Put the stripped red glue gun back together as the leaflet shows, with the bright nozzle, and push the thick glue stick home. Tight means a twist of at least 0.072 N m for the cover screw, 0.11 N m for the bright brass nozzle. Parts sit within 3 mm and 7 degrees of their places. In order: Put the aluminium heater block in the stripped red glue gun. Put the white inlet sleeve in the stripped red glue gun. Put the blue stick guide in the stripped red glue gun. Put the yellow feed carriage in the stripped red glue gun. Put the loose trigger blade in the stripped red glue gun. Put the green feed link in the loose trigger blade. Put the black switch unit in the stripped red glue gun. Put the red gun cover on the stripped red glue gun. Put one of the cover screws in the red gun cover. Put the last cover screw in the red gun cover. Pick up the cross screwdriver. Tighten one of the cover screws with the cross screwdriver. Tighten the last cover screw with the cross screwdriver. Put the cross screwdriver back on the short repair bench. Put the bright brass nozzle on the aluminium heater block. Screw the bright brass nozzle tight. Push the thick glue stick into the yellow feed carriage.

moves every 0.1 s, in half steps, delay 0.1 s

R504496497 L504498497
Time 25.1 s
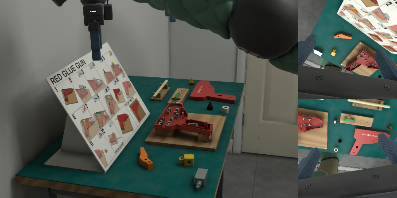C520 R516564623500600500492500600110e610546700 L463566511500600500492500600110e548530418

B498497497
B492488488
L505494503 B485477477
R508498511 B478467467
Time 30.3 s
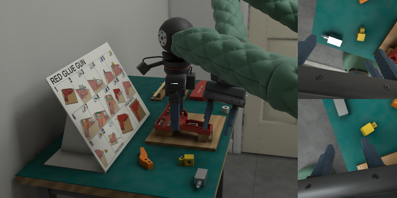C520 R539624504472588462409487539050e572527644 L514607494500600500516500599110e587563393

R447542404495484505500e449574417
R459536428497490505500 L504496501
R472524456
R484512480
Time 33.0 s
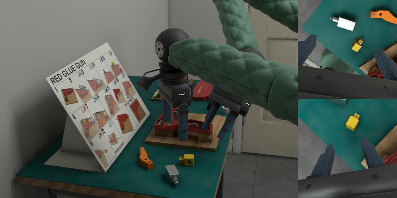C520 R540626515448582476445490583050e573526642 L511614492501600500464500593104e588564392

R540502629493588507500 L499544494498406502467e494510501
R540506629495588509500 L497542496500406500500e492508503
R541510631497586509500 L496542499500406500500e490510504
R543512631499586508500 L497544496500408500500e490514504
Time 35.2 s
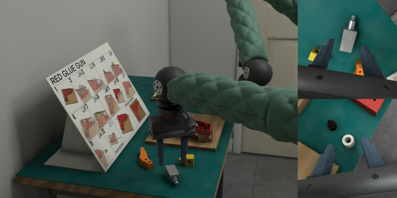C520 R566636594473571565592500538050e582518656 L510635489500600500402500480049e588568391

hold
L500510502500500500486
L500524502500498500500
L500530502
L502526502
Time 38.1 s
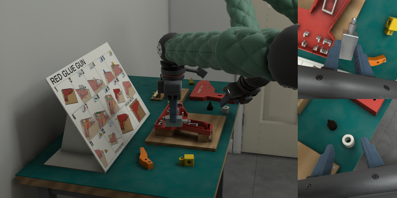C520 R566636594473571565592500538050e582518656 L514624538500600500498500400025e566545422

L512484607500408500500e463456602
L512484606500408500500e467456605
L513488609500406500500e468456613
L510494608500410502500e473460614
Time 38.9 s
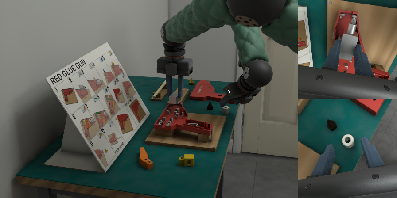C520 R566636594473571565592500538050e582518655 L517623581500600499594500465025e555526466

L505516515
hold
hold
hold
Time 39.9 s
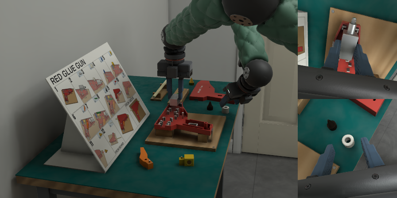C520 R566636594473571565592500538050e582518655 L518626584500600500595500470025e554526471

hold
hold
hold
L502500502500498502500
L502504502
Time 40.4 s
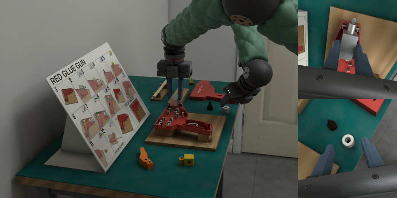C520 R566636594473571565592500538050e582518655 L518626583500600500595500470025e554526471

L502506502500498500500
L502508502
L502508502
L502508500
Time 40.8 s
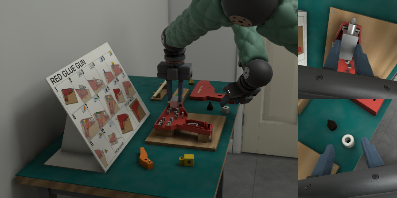C520 R566636594473571565592500538050e582518655 L518628584500600501596500471025e553526471

L502512500
L502514500
L502510500
hold
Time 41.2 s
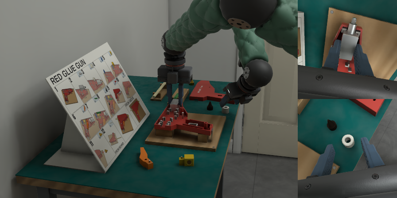C520 R566636594473571565592500538050e582518655 L518631584500600501596500471025e552528471

hold
L502500500498500500510
L502500500498500500507
hold
hold
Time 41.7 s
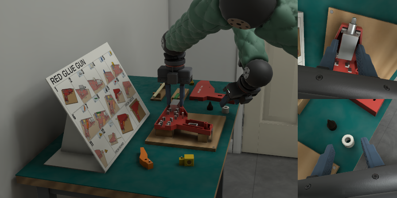C520 R566636594473571565592500538050e582518655 L518632584500600500596500471035e552528472

R503506504500498500486 L502486502
R501522508 L502468502
R498534511 L499456492
R498534511 L496456476
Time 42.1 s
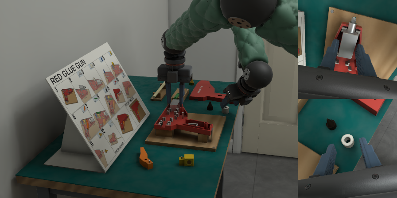C520 R566638594472571565592500539036e581519656 L518629584500600500596500471032e553527471

R499524508 L487456449
R501512504 L480454420
R502502502500500500478 L475454399
R502498500 L473456389e530508412
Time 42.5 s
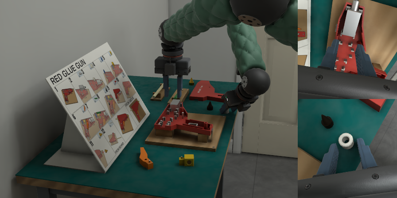C520 R565644596472571565592500539036e578523656 L515620573500600500596500471032e557525461

L470458385e532510413
L469460388e531516418
L469464390e531520422
L469464388e532522424
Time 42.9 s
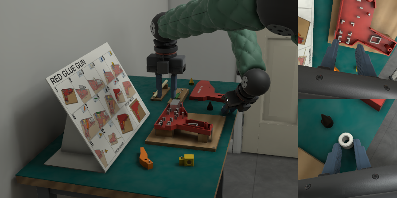C520 R565644596473571565592500539024e578523656 L508612549500600500596500471032e566526440

R502498502 L470462385e532524428
L470464385e523550421
L470466385e521560423
L468468386e525546435
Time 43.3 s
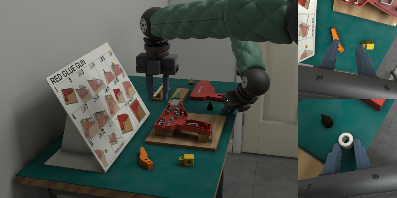C520 R565644596473571565592500539024e578523656 L501604525500600500596500471032e574532422

L468466384e531530446
L470468385e532526450
L471472387e527528457
L472478393e522526464
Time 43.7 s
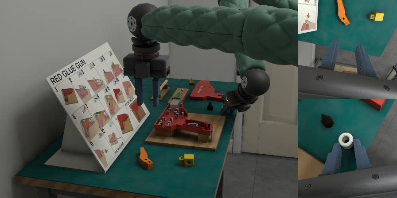C520 R565644596473571565592500539024e578523656 L494598500500600501596500471032e582539408

L477486413e516522473
L486496440e506518485
L493502469
L498500488
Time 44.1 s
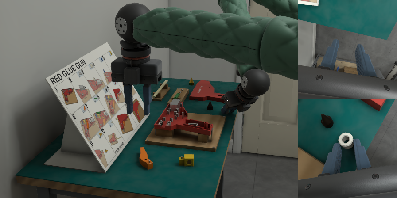C520 R565644596473571565592500539024e578523656 L489596481500600500596500471032e588544401

hold
hold
hold
hold
hold
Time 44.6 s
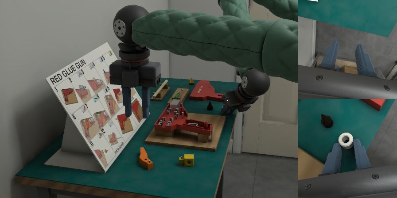C520 R565644596473571565592500539024e578523656 L489597479500600500596500471032e588544400

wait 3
R502476502e508488499
R500454500496502501500
R488438492477508496500
R473434484456516489500
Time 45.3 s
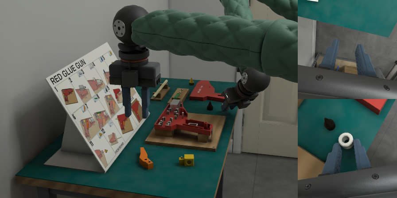C520 R565640596473571564592500539024e581520658 L488597479500600500596500471032e588544400

R447442476433524487500
R425456466421528489500e535578646
R410468459412532493500e527600633
R403472452408532497500e520614620
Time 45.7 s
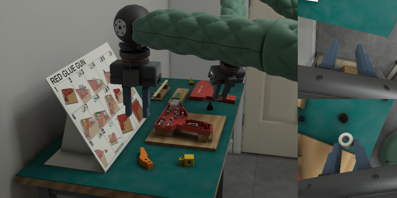C520 R554628590487594531597506523024e591527686 L489596479500600500596500471032e588544400

R398474450407532504500e516624605
R394476451406532508500e515626591
R395480457411530513500
R403484464420528518500
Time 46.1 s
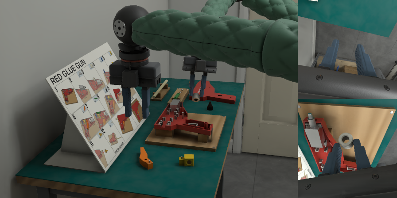C520 R533623580487594469599512493024e596550708 L489597479500600500596500471032e588544400

R424496472443522514500 L502496502
R451508484467514510500
R478508490485506505500
R493504495
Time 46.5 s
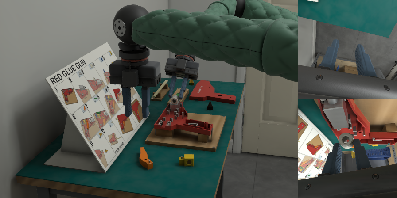C520 R516622574472572437595513472024e597567716 L488597479500600500596500471032e588544400

R500498500
hold
hold
hold
R502506502
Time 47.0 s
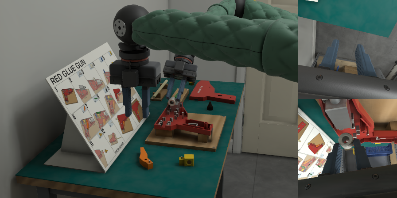C520 R515623574471570435595513471024e597569716 L489597479500600500596500471032e588544400

R502514502500500502500
R502518502
R502518502
R502514502e491512495
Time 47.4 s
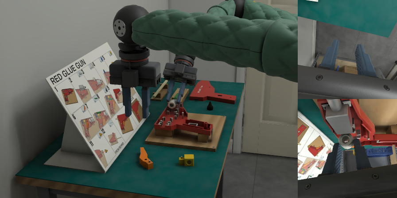C520 R515626574470570435595514471024e596570716 L488597479500600500596500471032e588544400

R502512502e491510493
R502510502e491510493
R504514499e491514497
R502508500e491514497
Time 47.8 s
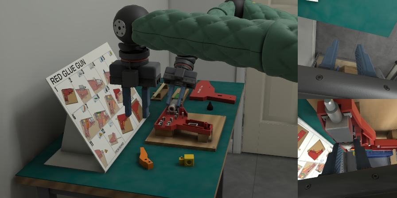C520 R515629574470570435595514471024e596571716 L489597479500600500596500471032e588545400

R502502502e491512495
Re493510497
hold
hold
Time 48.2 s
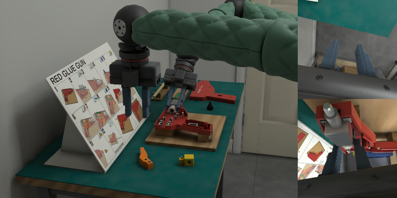C520 R515630574470570435595514471024e596572716 L489597479500600500596500471032e588544400

hold
R502500502500500500510
R502500502500500500504
hold
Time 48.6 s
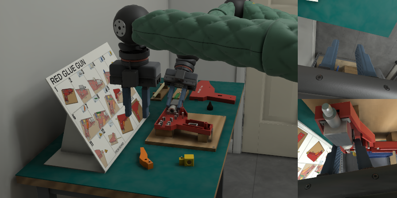C520 R515630574470570435595514471033e596572716 L489597479500600500596500471032e588544400

hold
R504498501
R507480507
R511460516
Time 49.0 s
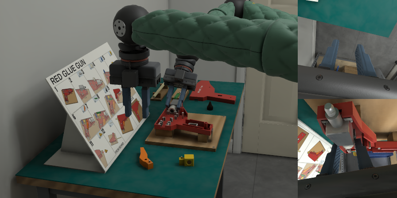C520 R515630574470570435595514471028e596572716 L488597479500600500596500471032e588544400

R509450531502502498500
R502458546506508497522e523482514
R482476576513522492500e527468514
R461498604520538484500e523460506
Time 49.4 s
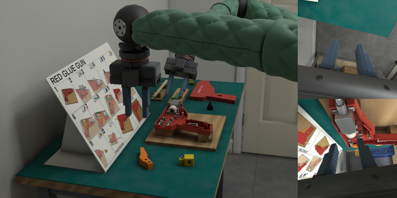C520 R515622582469572439594513467047e601568720 L489596479500600500596500471032e588544400

R436516610523546480500e502462489
R415524606524552476500e479466471
R400528592522552474500e453470449
R390528582520552472500e436478436
